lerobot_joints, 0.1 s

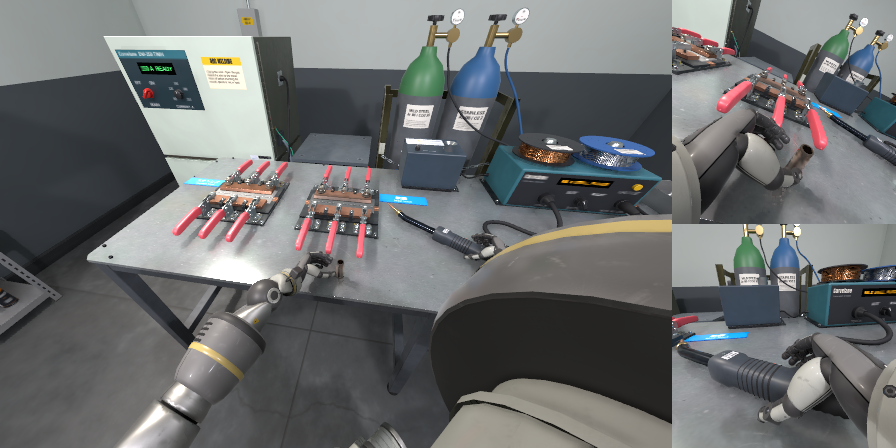R joints -37 43 38 86 7 -2 104, 344 -684 32, 75 5 -66, 29 -92 25, 68, tips 13 -1 104, 18 80 105, 3 80 105, -11 80 102, -23 81 89. L joints 49 0 -63 71 -112 23 -145, 526 -271 52, -34 -84 -42, -93 37 0, 35, tips 12 -16 104, 18 -63 105, 4 -63 105, -10 -64 102, -23 -66 92. Torso joints 232. Head -36 40. Camera 192 -50 541, 62 -45 -64, -58 -81 0
{"right_j1.pos": -36.9, "right_j2.pos": 42.7, "right_j3.pos": 38.2, "right_j4.pos": 86.0, "right_j5.pos": 6.8, "right_j6.pos": -1.5, "right_j7.pos": 104.3, "right_grip.pos": 85, "right_thumb_x.pos": 12.8, "right_thumb_y.pos": -1.3, "right_thumb_z.pos": 104.4, "right_index_x.pos": 17.8, "right_index_y.pos": 79.7, "right_index_z.pos": 105.1, "right_middle_x.pos": 2.8, "right_middle_y.pos": 79.9, "right_middle_z.pos": 105.2, "right_ring_x.pos": -10.6, "right_ring_y.pos": 79.7, "right_ring_z.pos": 102.5, "right_little_x.pos": -23.3, "right_little_y.pos": 80.8, "right_little_z.pos": 89.5, "left_j1.pos": 48.5, "left_j2.pos": 0.3, "left_j3.pos": -63.4, "left_j4.pos": 71.4, "left_j5.pos": -112.0, "left_j6.pos": 23.4, "left_j7.pos": -144.7, "left_grip.pos": 43, "left_thumb_x.pos": 12.4, "left_thumb_y.pos": -15.9, "left_thumb_z.pos": 104.0, "left_index_x.pos": 17.6, "left_index_y.pos": -63.5, "left_index_z.pos": 105.0, "left_middle_x.pos": 3.6, "left_middle_y.pos": -63.1, "left_middle_z.pos": 104.9, "left_ring_x.pos": -10.3, "left_ring_y.pos": -64.1, "left_ring_z.pos": 102.2, "left_little_x.pos": -23.1, "left_little_y.pos": -66.2, "left_little_z.pos": 92.0, "t1.pos": 232.1, "pan.pos": -35.6, "tilt.pos": 40.1}

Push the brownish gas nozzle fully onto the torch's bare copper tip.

{"right_j1.pos": -35.4, "right_j2.pos": 42.3, "right_j3.pos": 37.2, "right_j4.pos": 84.5, "right_j5.pos": 6.4, "right_j6.pos": -0.7, "right_j7.pos": 103.7, "right_grip.pos": 74, "right_thumb_x.pos": 12.8, "right_thumb_y.pos": 4.7, "right_thumb_z.pos": 104.4, "right_index_x.pos": 17.9, "right_index_y.pos": 73.7, "right_index_z.pos": 105.1, "right_middle_x.pos": 3.8, "right_middle_y.pos": 74.9, "right_middle_z.pos": 105.2, "right_ring_x.pos": -10.6, "right_ring_y.pos": 75.7, "right_ring_z.pos": 102.5, "right_little_x.pos": -23.3, "right_little_y.pos": 76.8, "right_little_z.pos": 91.4, "left_j1.pos": 49.2, "left_j2.pos": -0.6, "left_j3.pos": -65.2, "left_j4.pos": 69.6, "left_j5.pos": -111.4, "left_j6.pos": 21.7, "left_j7.pos": -144.4, "left_grip.pos": 44, "left_thumb_x.pos": 12.4, "left_thumb_y.pos": -15.1, "left_thumb_z.pos": 104.0, "left_index_x.pos": 17.5, "left_index_y.pos": -63.5, "left_index_z.pos": 104.7, "left_middle_x.pos": 3.6, "left_middle_y.pos": -63.2, "left_middle_z.pos": 104.9, "left_ring_x.pos": -10.4, "left_ring_y.pos": -64.0, "left_ring_z.pos": 102.2, "left_little_x.pos": -23.2, "left_little_y.pos": -65.6, "left_little_z.pos": 92.0, "t1.pos": 232.4, "pan.pos": -35.6, "tilt.pos": 40.1}
